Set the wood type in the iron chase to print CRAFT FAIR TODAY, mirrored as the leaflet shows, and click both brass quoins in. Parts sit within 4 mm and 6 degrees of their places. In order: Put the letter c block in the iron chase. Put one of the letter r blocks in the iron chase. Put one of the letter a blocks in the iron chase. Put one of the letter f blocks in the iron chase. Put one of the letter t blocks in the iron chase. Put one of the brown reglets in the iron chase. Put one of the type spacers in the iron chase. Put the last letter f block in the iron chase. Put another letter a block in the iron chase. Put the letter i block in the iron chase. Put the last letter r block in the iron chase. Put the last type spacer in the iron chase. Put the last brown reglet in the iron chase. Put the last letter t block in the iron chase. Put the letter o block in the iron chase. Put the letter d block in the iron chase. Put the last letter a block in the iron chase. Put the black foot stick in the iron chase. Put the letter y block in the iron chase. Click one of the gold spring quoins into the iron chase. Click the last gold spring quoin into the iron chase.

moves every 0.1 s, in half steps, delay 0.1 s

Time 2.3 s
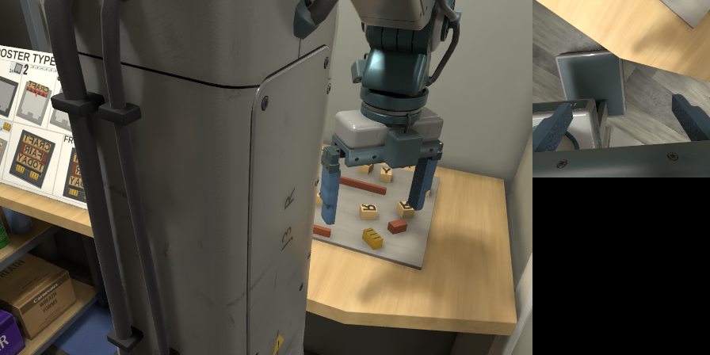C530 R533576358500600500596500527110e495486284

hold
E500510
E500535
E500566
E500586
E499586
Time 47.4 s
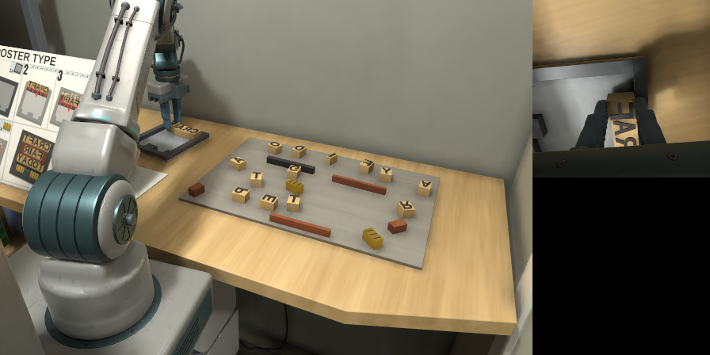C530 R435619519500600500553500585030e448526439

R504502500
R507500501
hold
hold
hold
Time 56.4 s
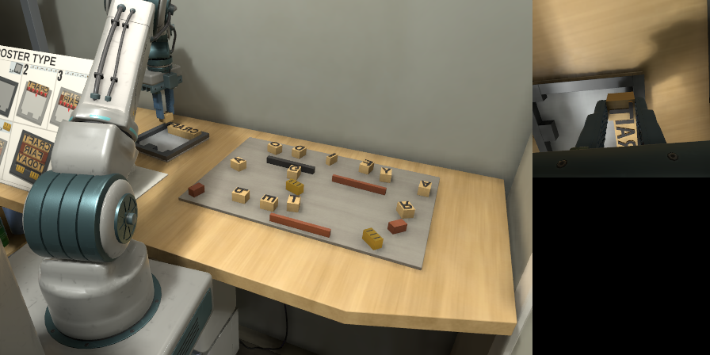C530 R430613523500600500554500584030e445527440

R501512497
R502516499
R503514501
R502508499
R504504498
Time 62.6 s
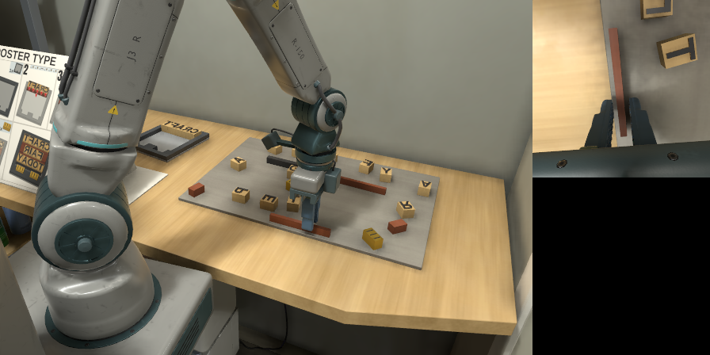C530 R521620409500600500541500591018e474493377

hold
hold
R500500500500500500495
R500502500
hold
hold
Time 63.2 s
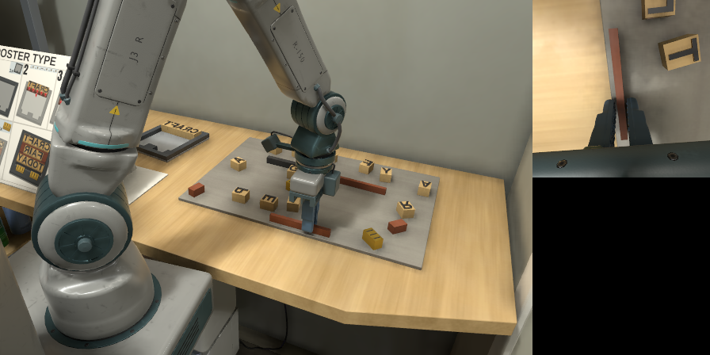C530 R521621409500600500541500591013e475494377

R500500500500500500495
hold
R500500500500500500497
hold
hold
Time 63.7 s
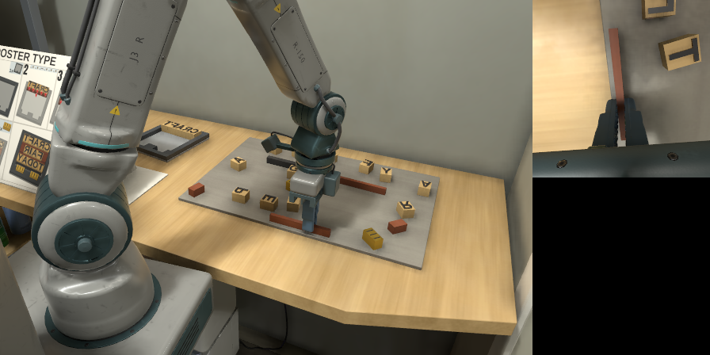C530 R521621409500600500541500591007e475494377

R500492500
R500480500
R500466500
R498456501
R495450507
R486452516
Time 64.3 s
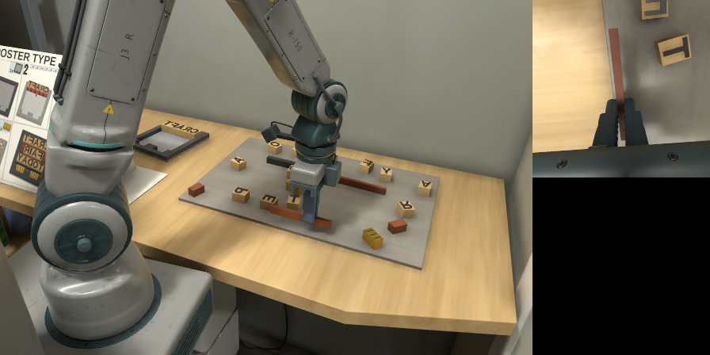C530 R521615409500600500541500591007e470492375

R471462536
R457474555500502500500
R439486578500504500500
R429496592499504498500
R421500599499504498500
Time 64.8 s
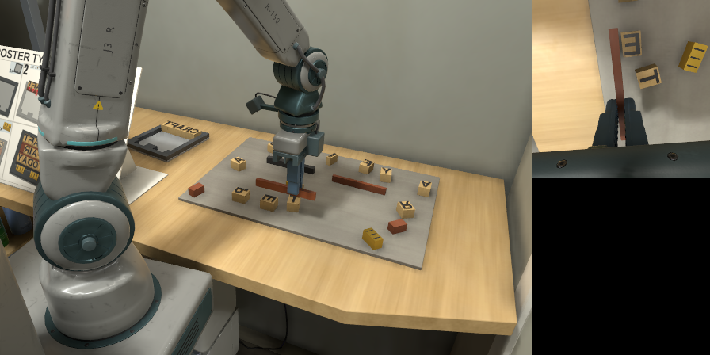C530 R512606420501600500542500591007e462489375

R419500600499504498500
R418500602500504500500
R418500602500504500500
R418500602499504498500
R420500601499504498500
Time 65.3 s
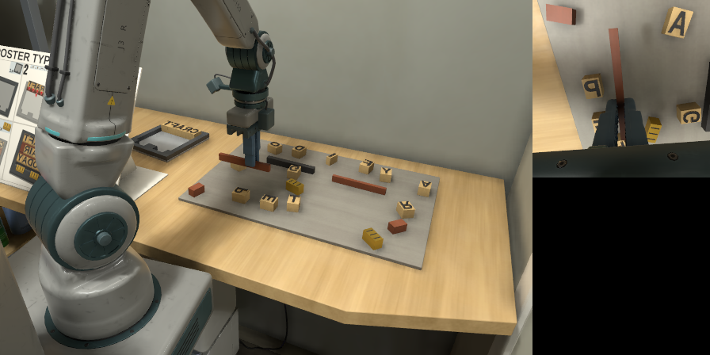C530 R491606446502600499546500589007e461491385

R418500602500504500500
R420502601500504500500e504526563
R418502602501504497500
R418506602501504497500
R418512602500504500500
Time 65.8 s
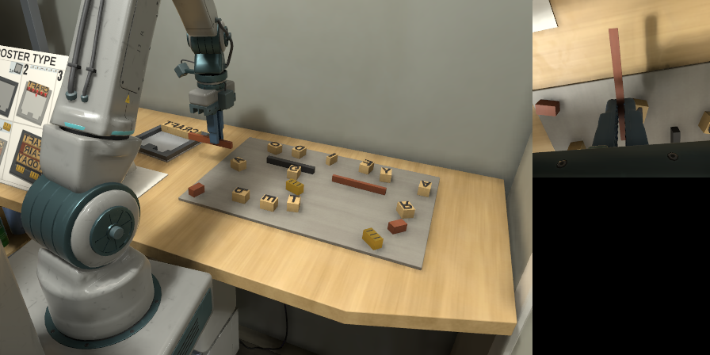C530 R469607473504600498549500587007e461497402

R420516601500504500500
R423520598502504499500
R424522592501504497500
R438522576
R456520557500502500500
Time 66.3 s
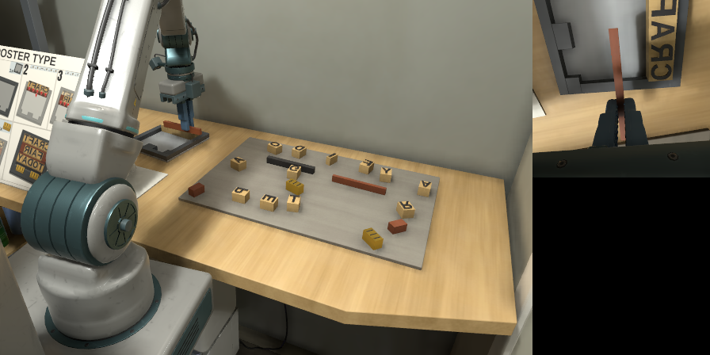C530 R448611498505600497552500585007e455510423

R475512534
R487508518
hold
hold
hold
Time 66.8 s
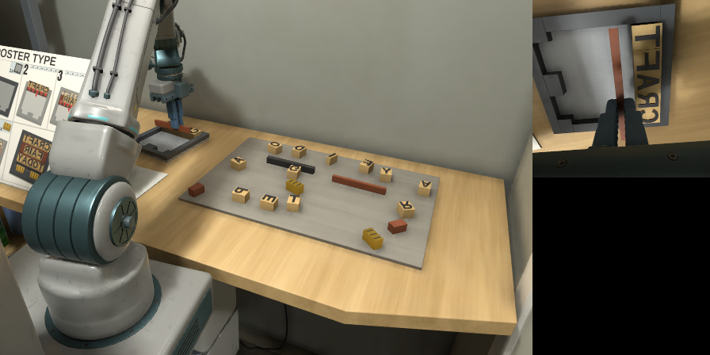C530 R441614507505600497553500585007e452516430

hold
R500506500
R500514500
R500520500
R500520500
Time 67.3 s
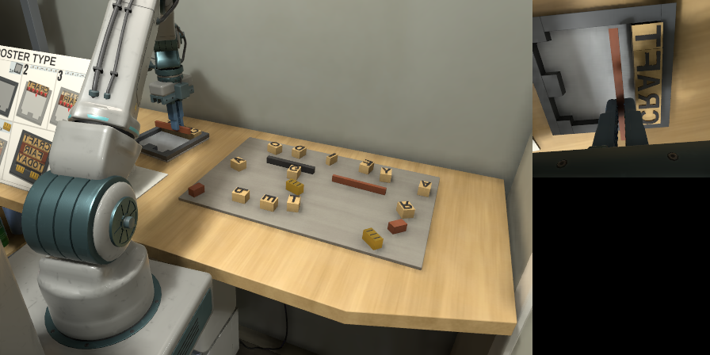C530 R441616506505600497553500585007e452517431

R498512501
R496504505
R496500505
R498502501
R498506501
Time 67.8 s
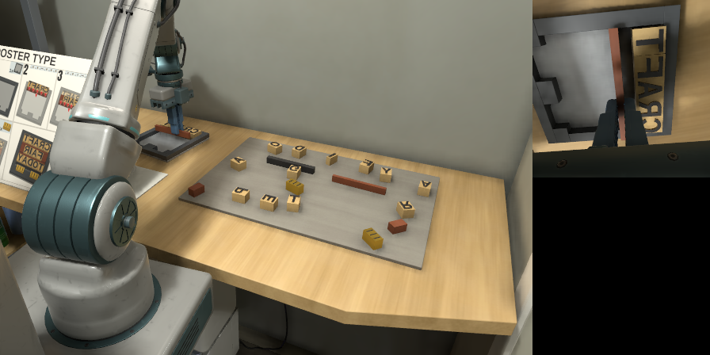C530 R440618507505600497553500585007e452518432

R498508501
R500510500501500502500
R499512498505500504500
R502512499506500506500
R502508499504500507500
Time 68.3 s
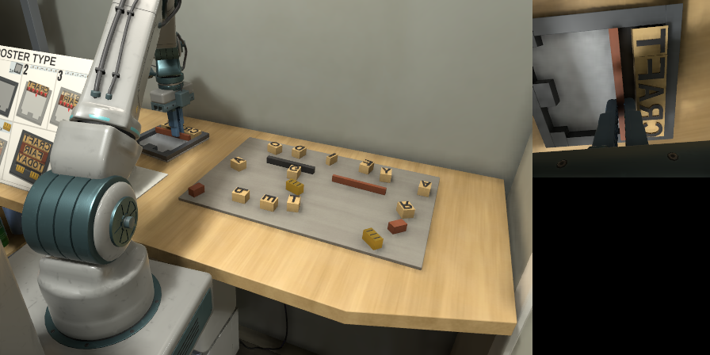C530 R441621507503600498553500585007e453518432

hold
R500502500501500502500
hold
hold
R500498500500500500505
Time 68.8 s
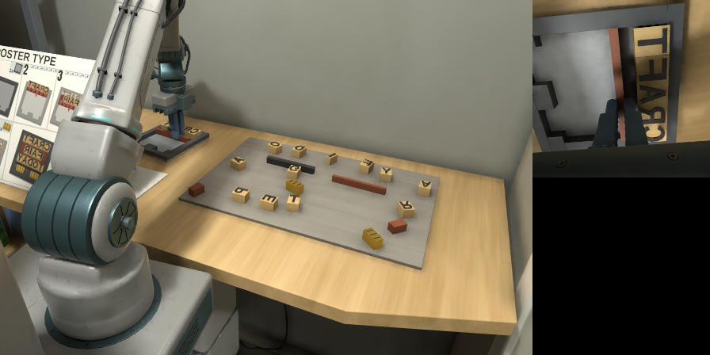C530 R440622507500600500553500585007e454518432

hold
hold
R502500499
hold
R500494500
R497486499
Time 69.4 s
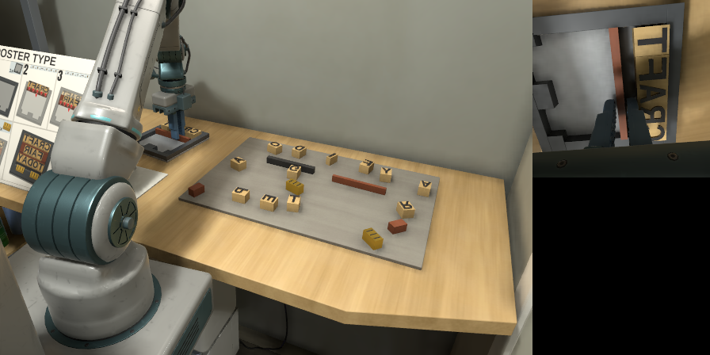C530 R441622507500600500553500585012e454518432

R493484499
R488488499500500500488
R480496497
R473500492
R476504493
